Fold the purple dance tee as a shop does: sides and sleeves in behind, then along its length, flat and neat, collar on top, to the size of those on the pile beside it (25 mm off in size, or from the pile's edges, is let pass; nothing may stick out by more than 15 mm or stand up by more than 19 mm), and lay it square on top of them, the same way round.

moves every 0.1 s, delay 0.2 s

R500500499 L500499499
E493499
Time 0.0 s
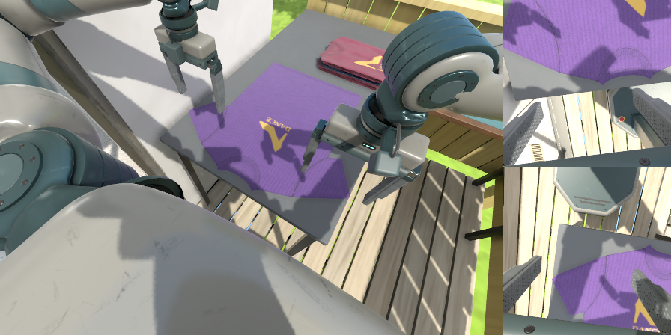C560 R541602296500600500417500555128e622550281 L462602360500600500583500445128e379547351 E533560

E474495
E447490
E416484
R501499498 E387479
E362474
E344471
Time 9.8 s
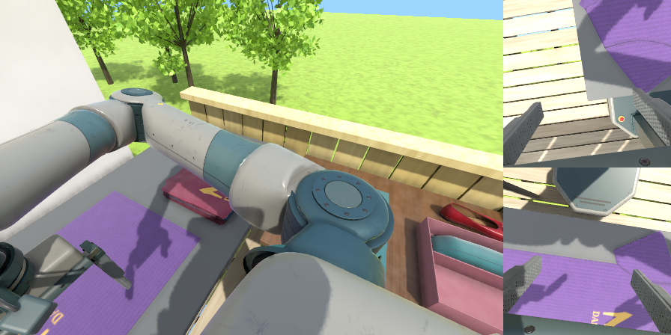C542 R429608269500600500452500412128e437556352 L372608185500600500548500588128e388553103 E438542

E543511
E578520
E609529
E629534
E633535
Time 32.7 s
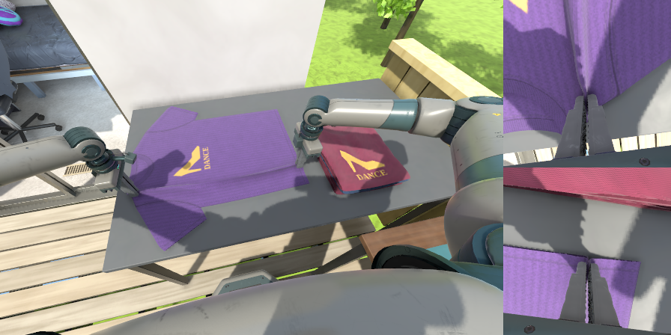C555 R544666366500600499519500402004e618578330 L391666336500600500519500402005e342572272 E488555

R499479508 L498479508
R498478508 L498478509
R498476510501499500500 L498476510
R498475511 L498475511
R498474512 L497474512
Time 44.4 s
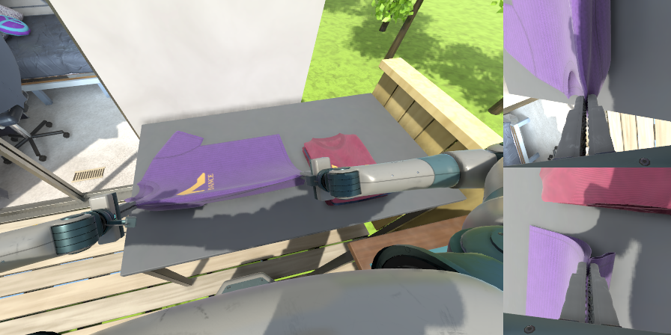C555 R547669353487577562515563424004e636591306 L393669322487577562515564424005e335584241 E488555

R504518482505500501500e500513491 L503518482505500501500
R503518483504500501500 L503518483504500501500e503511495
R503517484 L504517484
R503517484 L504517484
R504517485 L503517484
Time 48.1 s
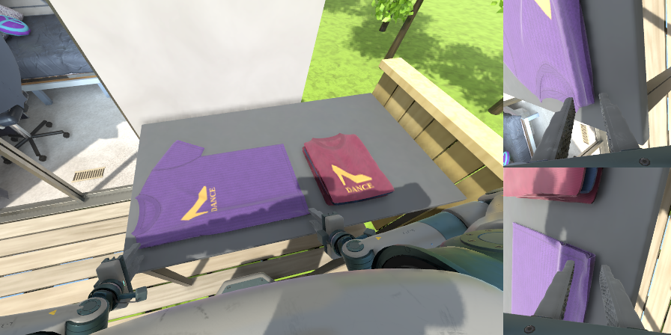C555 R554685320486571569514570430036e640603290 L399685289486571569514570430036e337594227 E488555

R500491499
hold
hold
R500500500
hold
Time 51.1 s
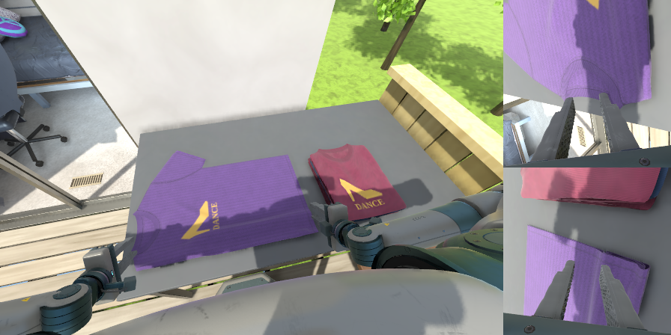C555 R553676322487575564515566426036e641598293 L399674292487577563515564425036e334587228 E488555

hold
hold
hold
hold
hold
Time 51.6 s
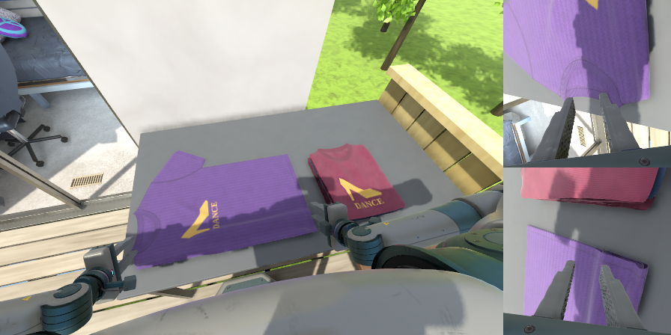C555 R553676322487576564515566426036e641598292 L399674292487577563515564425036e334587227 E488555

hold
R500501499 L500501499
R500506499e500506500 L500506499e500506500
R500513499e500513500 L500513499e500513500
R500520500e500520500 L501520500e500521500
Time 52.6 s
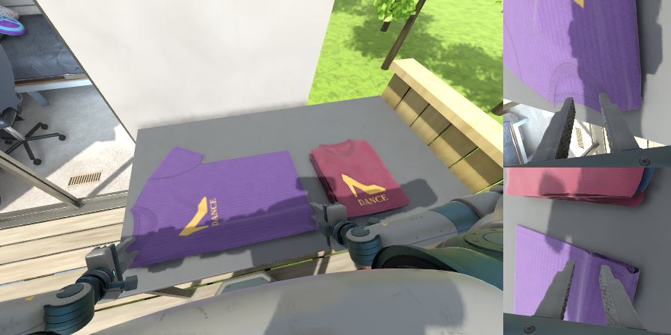C555 R553678322487575564515566426036e641598292 L399676292487577563515564425036e334587227 E488555

R501525499e500526500 L500525499e500526500
R501529499e500527500 L500526500e500527500
R501537500e499530500 L500530499499500500503e500528500
R500547500e497534500 L499540500e501533502
R499502504499500500500 L499502504499500500500
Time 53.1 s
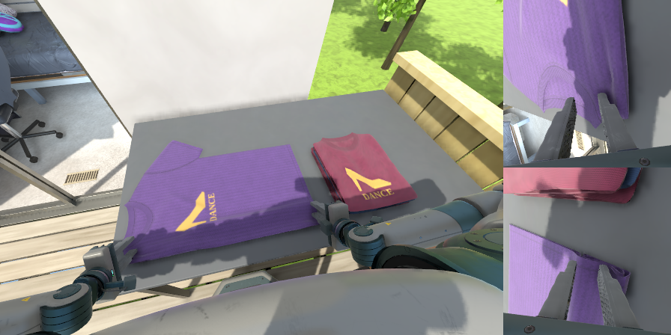C555 R553672324486573567514568428029e641597294 L399672294487575565515566426031e334586229 E488555

Re500500500 Le500500501
R499504503500500500497e500501501 Le500502501
Re500504501
hold
hold
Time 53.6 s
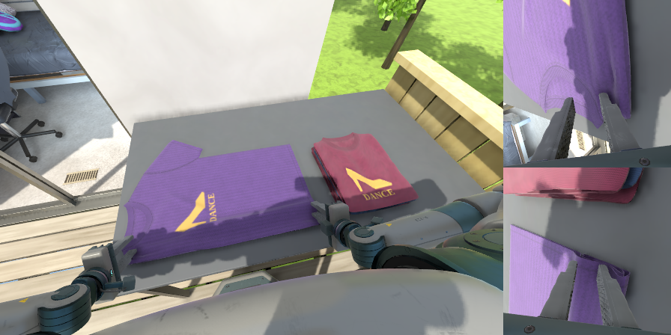C555 R553672323487573567514568428029e641598292 L399672293488575564515566426036e334586227 E488555

R500500501 L500500501
R500492501e501490501 L500493501
R500482501e501481501 L500483501e500483502
R500475501e501475501 L500475500e499476502
R500474499e501474501 L500473499e499475501
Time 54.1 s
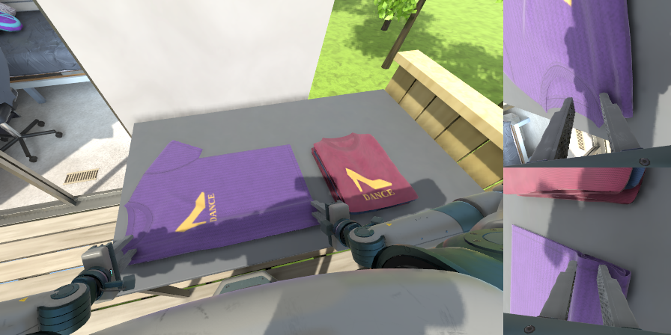C555 R553673322487573567514568428030e641598292 L399673293487576564515565426037e334586226 E488555

R501479499e501479500 L500479499e499479501
R500488499e501488500 Le499488500
Re501496500 L500496499
hold
hold
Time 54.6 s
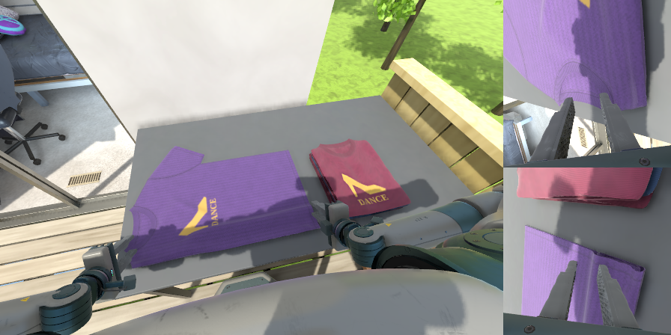C555 R553673323487573567514568428030e641598292 L399673293487576564515565426037e334587226 E488555

hold
R499507507500500500503 L499506507500500500496
R497511515500500500506 L497511515
R495510525 L495511525500500500503
R494505530499500500500 L494506530
R494502529497500500500 L494502529497500499500
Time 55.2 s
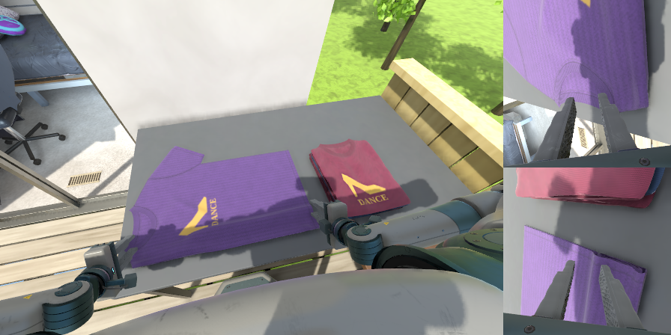C555 R552676326487573567514568428036e640598293 L399675296487576564515565426033e335588229 E488555

R495500526494500499500 L495499526495500499500
R496498523491500498500 L496497524492500498500
R495496524489500498503 L496496523490500498500
R495495525488500498500 L495494525489500498503
R494493526488500498500 L495493526488500498500e497486526
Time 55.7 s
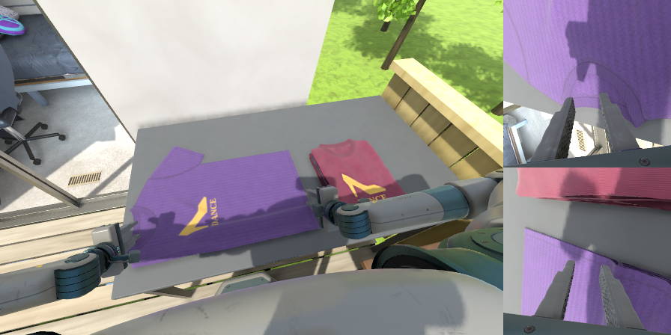C555 R550676339488580559516561422039e638595300 L396676309489581558516559421036e335586236 E488555

R495490527487500497500e490483527 L495490528488500497500e499485528
R494488528487500497500e489481529 L495487529488500497500e500484529
R494484529486500497500 L494484529487500497500
R494483528486500497503 L494482529487500497500
R494480528486500497500 L495480528486500497503
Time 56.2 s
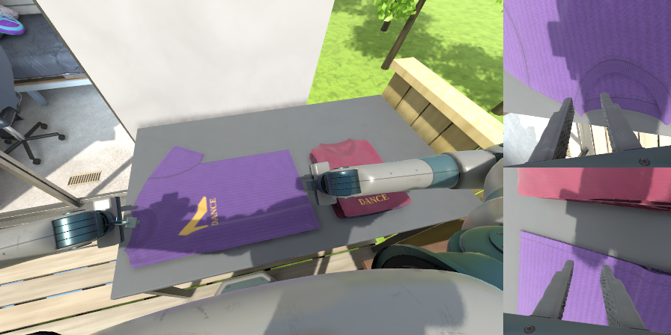C555 R548672350491589545517546413039e634586311 L394671320492589544518545412039e334579247 E488555

R494478528486500497500 L495478528486500497500
R494475527486500497500 L496475527486500497500
R494473526486500497500 L496473527487500497500
R494472525487500497500 L496472525488500498500
R494471524487501498500 L496471524488500498500
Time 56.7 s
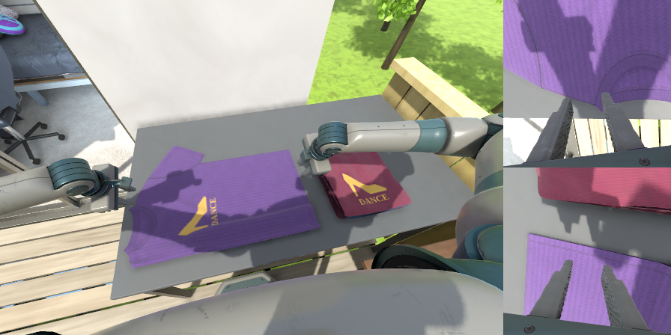C555 R545661363495597523519524405042e627578322 L391661334496597523519523405042e337572260 E488555

R494470522488500498500 L497470523489500498500
R495470520489500498500 L498471521489500498500
R495472518490500498500 L498472519490500498500
R496474516491500498500 L497474516491500498500e510486523
R498482511494500498500 L498482510
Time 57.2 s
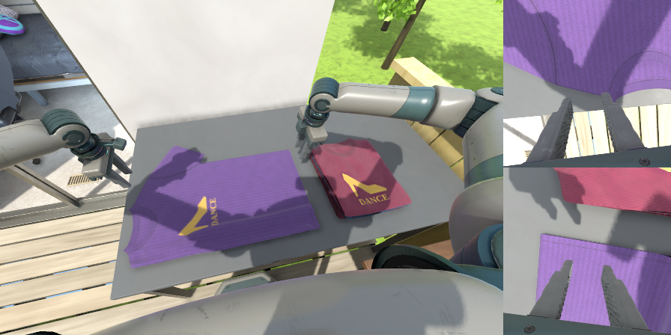C555 R543650372498600507519507402042e619572331 L390650343499600507519507402042e341566272 E488555

R499490505497500499500
hold
L500499499500500500500
hold
hold
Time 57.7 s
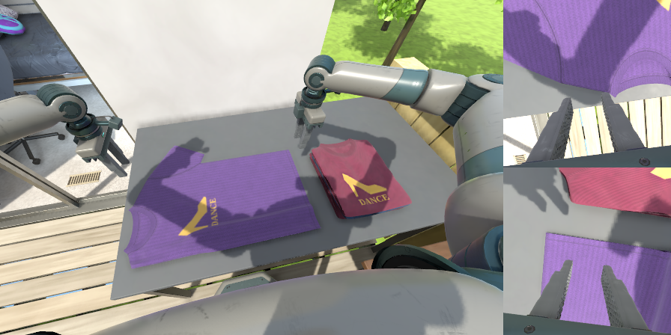C555 R542645376500600499519499402042e616570334 L389644346500600500519500402042e343563276 E488555

hold
R500503499e499502501 L501503499e501503501
R501509499e499508501 L501509499e501509501
R501518499e499516501 L501517499e501517501
R501525499e499523501 L500525499e501524501
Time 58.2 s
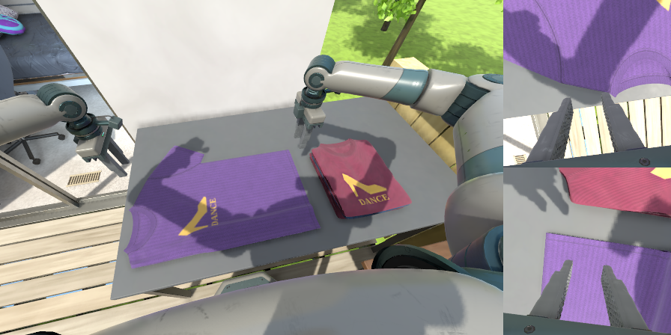C555 R542645376500600500519500402042e615570334 L389645347500600500519500402042e343564276 E488555

R500530499e499528500 L500530499e501528501
R500527499e499526500 L500527499e501526501
R500524499e499523500 L500523499e501523501
R500519499e499520501 L500519499e500520501
R500521499e499522501 L500521499e500522501
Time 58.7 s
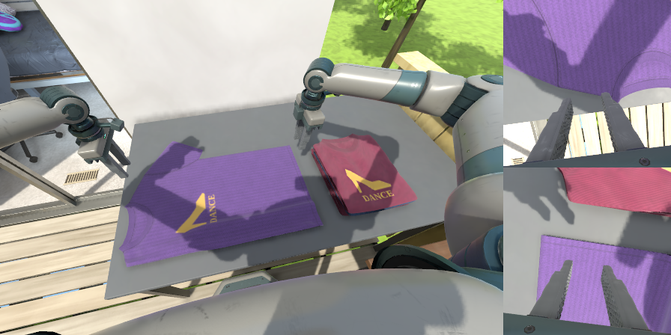C555 R542647376500600500519500402042e615571334 L389647347500600500519500402042e343564276 E488555

R500522499e499525501 L500523499e500525501
R500525499e499527500 L500525499e500528501
R500525499e499526500 L500525499e500527501
R500525499e499525500 L500524499e500524502
R500525499e499525501 L500525499e501525501
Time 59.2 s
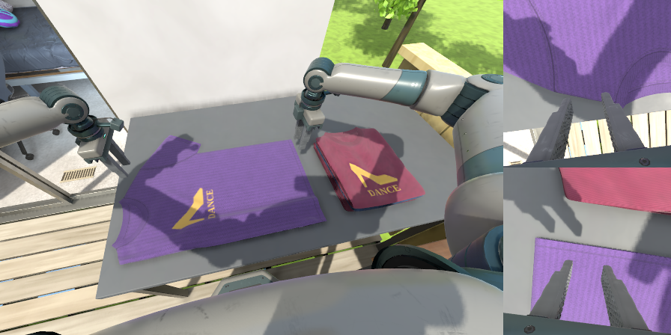C555 R542646376500600500519500402042e615571334 L389646347500600500519500402042e343565276 E488555

R500524499e499526501 L501524499e501525501
R500524499e499526500 L501524499e500526502
R500520499e500524501 L500520499e500524501
R501514499e500518501 L500514499e500519501
hold
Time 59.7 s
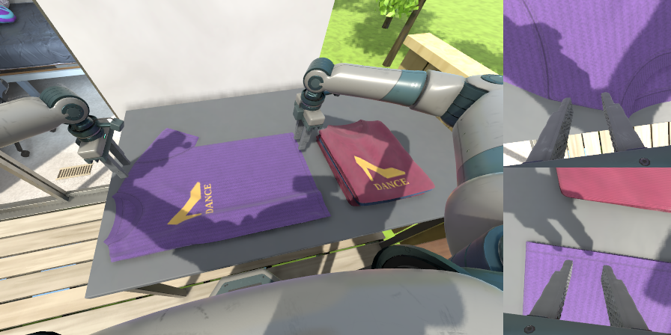C555 R542646376500600500519500402042e615571334 L389646347500600500519500402042e343565276 E488555

hold
hold
hold
hold
R500502499 L500502500
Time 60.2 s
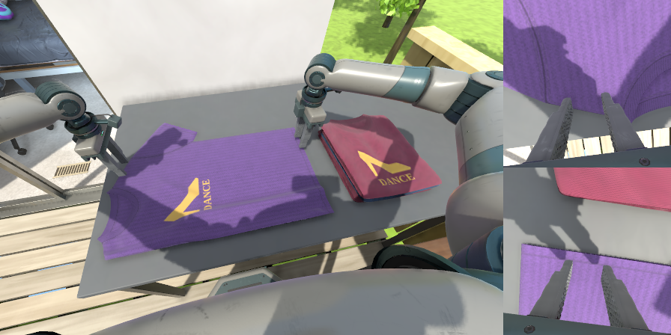C555 R542644376500600500519500402042e616568334 L389644347500600500519500402042e343562276 E488555

R500507499 L501507499
R500512499 L501512499
R500515499 L501516499
R500515500 L501515500
R500513500 L501514500
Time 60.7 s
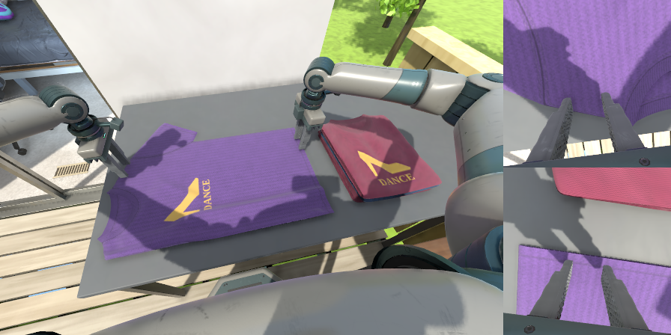C555 R542648376500600499519499402042e615570334 L389648347500600500519500402042e343564276 E488555

R500511499 L501512499
R500508499 L500509499
R500505499 L500505499
R500504499 L500504499
hold
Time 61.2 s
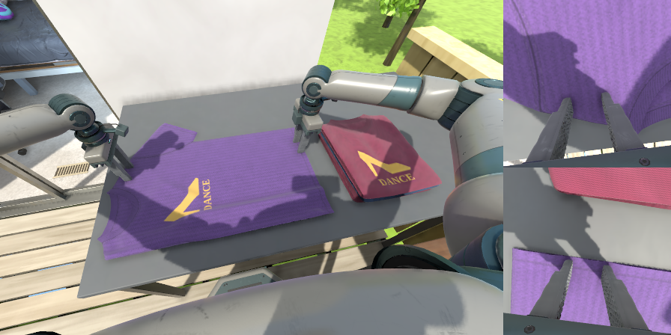C555 R542652377500600500519500402042e615572335 L390651347500600500519500402042e344566277 E488555

R500503499 L500503499
R500502499
hold
L500502499
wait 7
R500502499500500500497 L500502499500500500497
R500502498 L501502498500500500496
R500502497500500500497 L501502497500500500497
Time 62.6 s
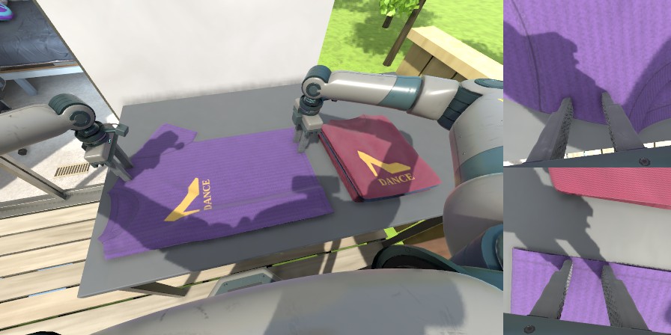C555 R542651377500600500519500402039e615572335 L390651347500600500519500402039e344566277 E488555

R501502496 L501502496
R501502496500500500496 L501502496500500500496
R501502495 L501502495
R501502496499500500496 L500503496500500500496
R501502495 L500503495
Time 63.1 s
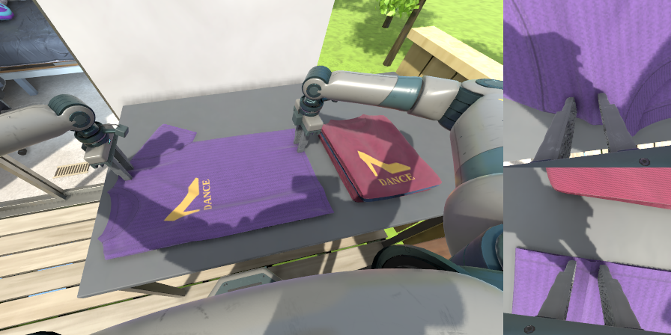C555 R542651376500600500519500402028e615572334 L390651346500600500519500402028e344566277 E488555

R501502496500500500496 L500502495500500500496
R501502495500500500500 L501502495
R501502496500500500496 L501503495500500501496
R502502496 L501503495
R502502496500500500496 L500502495500500500496
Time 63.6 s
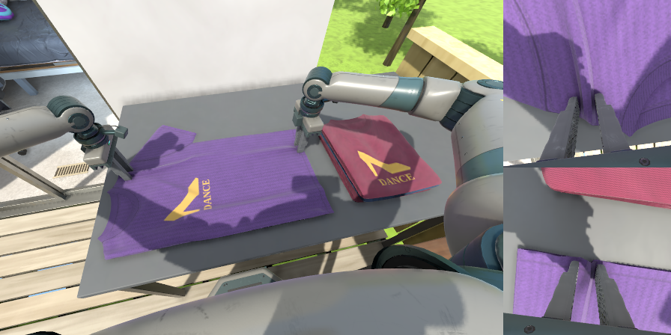C555 R542651374500600500519500402020e616572334 L390651345500600501519501402020e343566276 E488555

R502503496 L500502495
R501503496500500500496 L500503495499500500496
R501502495 L500503495
R501502495499500500496 L501503495499500500497
R502502495
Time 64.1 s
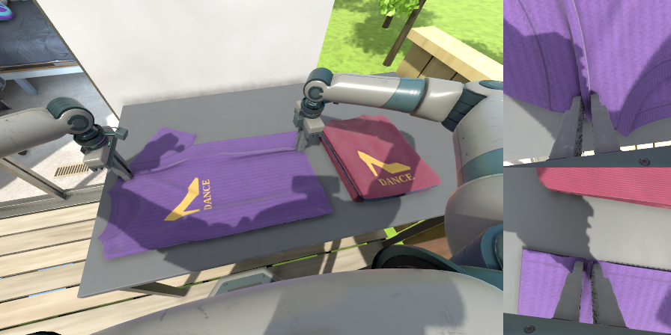C555 R543651373500600500519500402008e617572333 L390651344500600500519500402009e343566275 E488555

R501503496499500500497 L501502495500500500497
R501503496 L500502495
R501502496 L500503495
hold
hold
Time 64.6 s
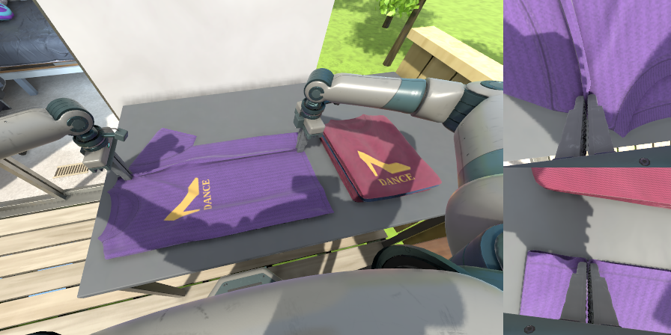C555 R543651372500600500519500402004e617572333 L391651343500600501519501402004e342566274 E488555

R501503498
hold
L500502498
hold
hold
R501502498 L500503498
hold
hold
R501503499 L500502497
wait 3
L500503498
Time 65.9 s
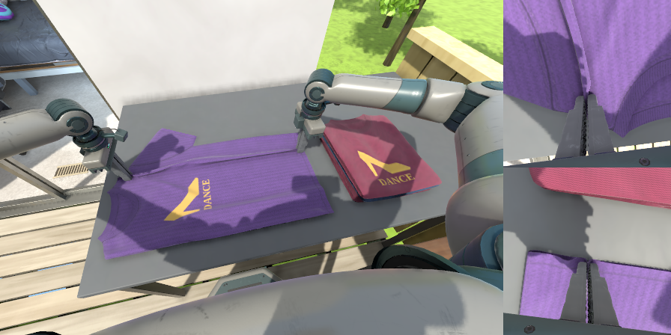C555 R543651372500600500519500402004e617572333 L391651343500600501519501402004e342566274 E488555

R501502499
hold
L500502498
hold
R501503499
L500503498
R501502499
hold
L500502498
R501503499
hold
R501502499 L500503498
hold
hold
L500502498
R501503499
hold
L500503498
R501502499
hold
L500502498
R501503499
hold
R501502499 L500503498
hold
hold
L500502498
R501503499
hold
L500503498
R501502499
hold
L500502498
hold
R501503499
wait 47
R501499498 L500499497
R502495497501501499500 L500495497499500500500
R502490496 L500490496
R502486496 L501486496
R501483495500500500500 L501483495
R501482495 L501482494
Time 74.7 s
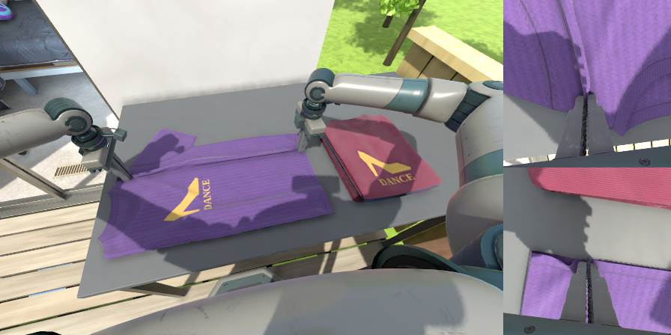C555 R543649371500600500519500402004e618571332 L391649341500600500519500402004e342565273 E488555

R502482494 L501482493
R502481493 L501481493
R502479492 L501480492
R502478491 L501478491499500500500
R502478490499500500500 L502477490e498487497
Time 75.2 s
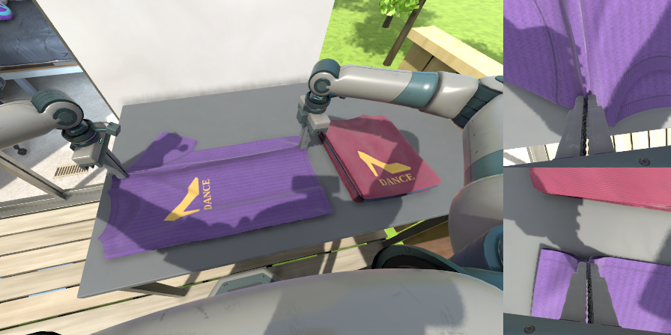C555 R544642369500600500519500402004e620568331 L391642339500600500519500402004e340562271 E488555

R503477489498500499500 L502477489498500500500
R503476488497500499500 L502476488497500500500
R504476486497500499500 L502477486496500500500
R504476485496500499500 L502476485496500499500
R504475484496500499500 L503475484496500499500
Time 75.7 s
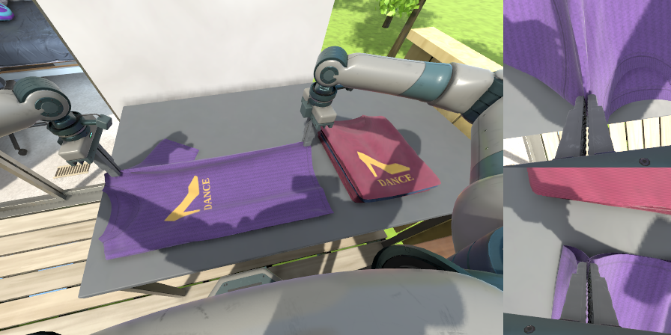C555 R545633365501600498519498402004e621564331 L392633335500600498519498402004e339558270 E488555

R503475484495500499500 L503475484496500499500
R504476483495500499500 L504475483495500499500
R504476483495500499500 L504475483495500499500
R504476481495500499500 L504476481494500499500
R504476480494500499500e503486499 L504476480494500499500
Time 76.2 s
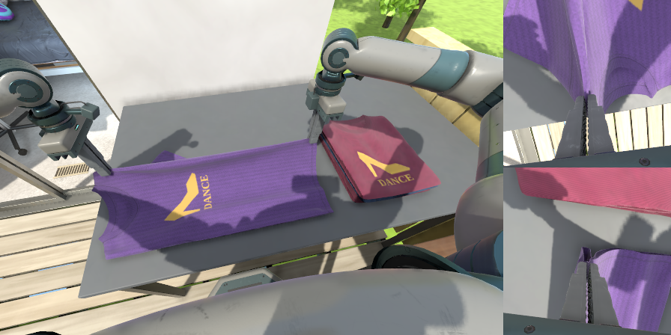C555 R546622357502600491518491402004e623560330 L393622328502600491519491402004e338554268 E488555

R504477479494500499500e502487499 L504477479494500499500e499488497
R505478478494500499500 L504477478494500499500
R504477478494500499500 L504477478494500499500
R505478477494500498500 L505478478494500499500
R505479477494500498500 L505479477494500499500
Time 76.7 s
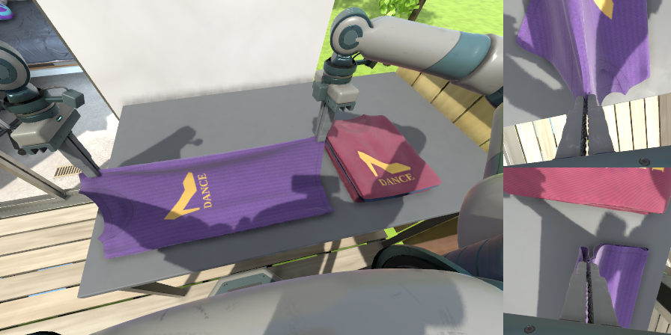C555 R548612350503599484518484403004e624554329 L394612320503599483519483403004e338549266 E488555

R505481477494500498500 L505480477494500499500
R505482476494500499500 L505482476493500499500
R505484475494500499500 L505484475493500499500
R505485475494500499500 L505485475494500499500
R505486475494500499500 L505486475494500499500
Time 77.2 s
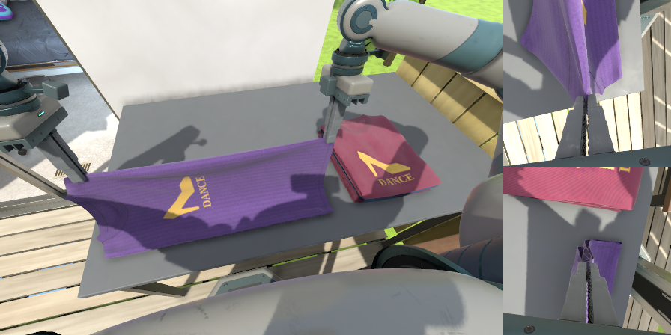C555 R550604340505597476518475405003e625551328 L396604310505597475519474405004e337546264 E488555

R505487474494500499500 L505487475495500499500
R505489475494500499500 L505489475495500499500
R505491475495500499500 L505491475495500499500
R505493476495500499500 L505492475495500499500
R505494476496500499500 L504494476496500499500
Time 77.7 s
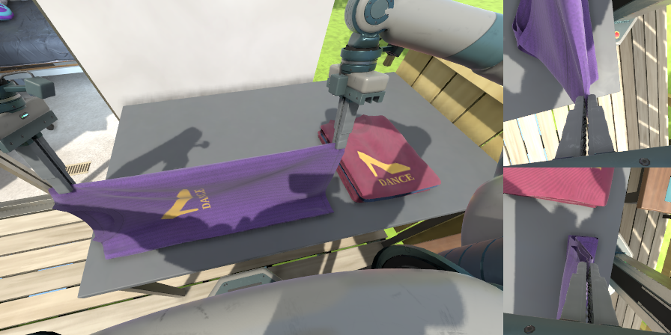C555 R552598329506594467517466407003e627550327 L399598299506594467518466408004e336545261 E488555

R505496478496500499500 L504495478497500499500
R504496479e505496495 L504496479497500499500e497497491
R504497480497500499500e505496495 L504497480497500499500e498497493
R504497481 L504497481e498496492
R504498482 L504498482498500500500
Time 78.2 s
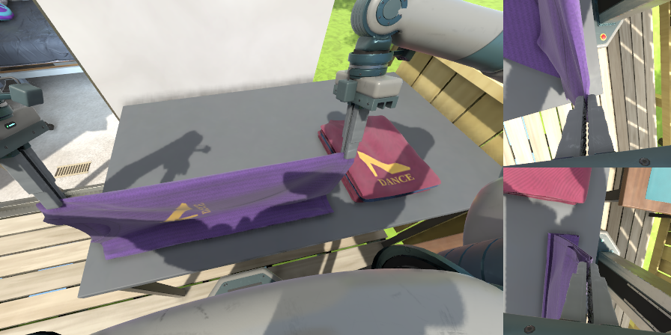C555 R553596320507593463517462409003e629549324 L400596291507592463518462409004e335544257 E488555

R504498483498500500500 L504498483498500500500
R503499485 L503499485
R503499487 L502499487
L501499491
R501499495
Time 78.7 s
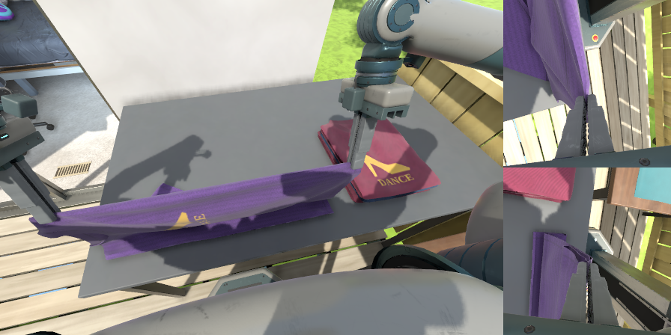C555 R555596313508592460517460410003e631549322 L402596283507591460518459410004e334544254 E488555

hold
hold
hold
hold
hold
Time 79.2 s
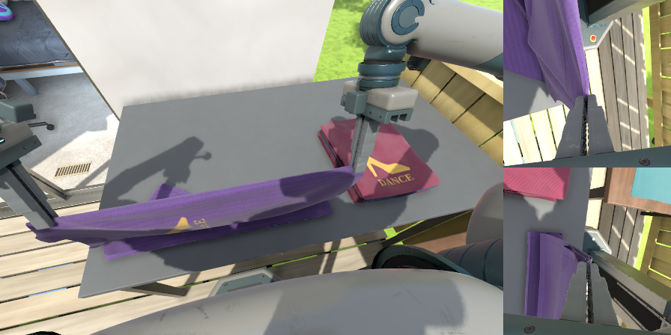C555 R555596312508591460517460410003e631549322 L402596282508591460518459410004e333544253 E488555

hold
hold
hold
hold
hold
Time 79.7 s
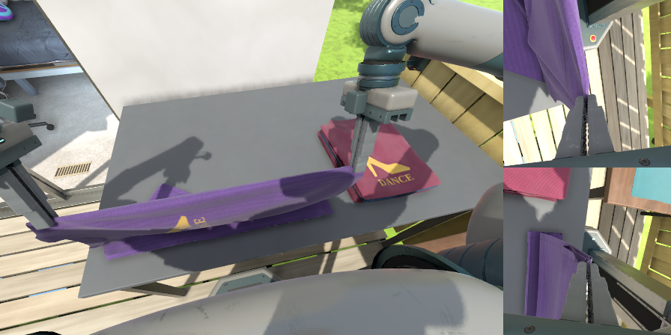C555 R555596312508591460517459410003e631549322 L402596282508591460518459410004e333544253 E488555

hold
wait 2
R500498503500499500500 L500498502
R500496506499499500500 L500497505500501499500
R499496509 L499496509
R499497510 L498497510
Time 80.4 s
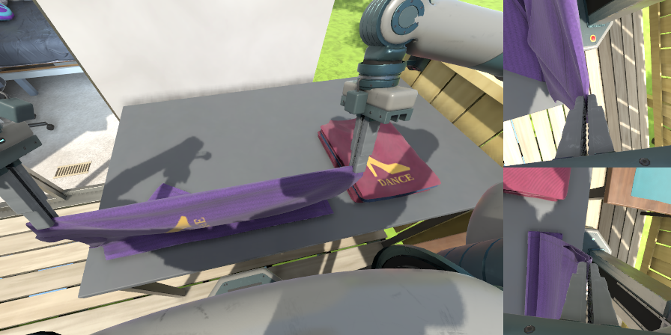C555 R555595313508591460517459410003e631549323 L402595283508591460517459410004e334544254 E488555

R498498511 L498498511499500500500
R498498512 L498499511
R497499513499500499500 L498499513
R497499514 L497499514499500500500
R497500514 L497500515
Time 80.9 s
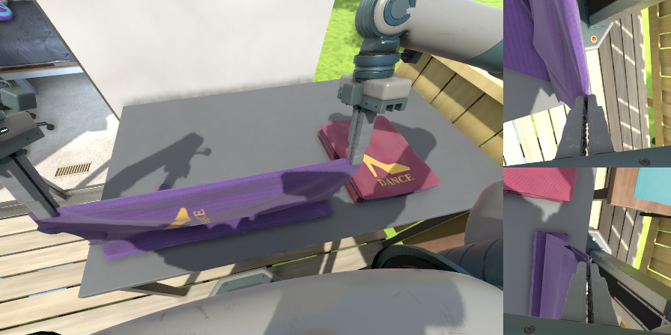C555 R554595318508591459517458411003e629549325 L401595288508591459517458411004e335544258 E488555

R497501515499500500500 L496501515498500500500
R497502516498500500500e493495506 L497502515
R497504517e494491505 L497504516498500500500
R497506517498500499500e491491507 L497506517498500500500
R497508517497500499500e491494508 L496508517497500500500e506499514
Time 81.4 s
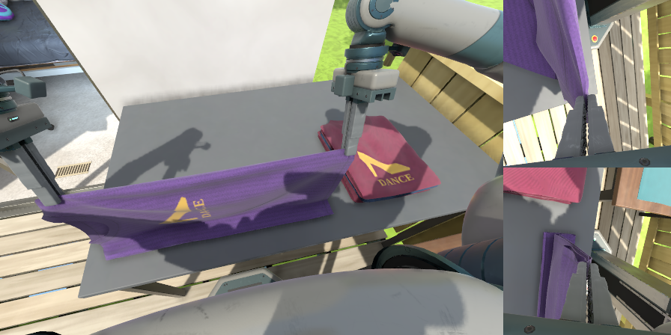C555 R553595324508590457517456412003e626548327 L400595294508590457517456412004e336545262 E488555

R497509517496500499500e489494509 L496509517496500499500e508493516
R497510517496500499500e489496509 L496510517496500499500e508494516
R497512516496500499500e488500509 L497512517496500499500e506499515
R497513516496500499500e488500510 L497514516496500499500e509500518
R497515516496500499500e487498510 L497515516495500499500e509497518
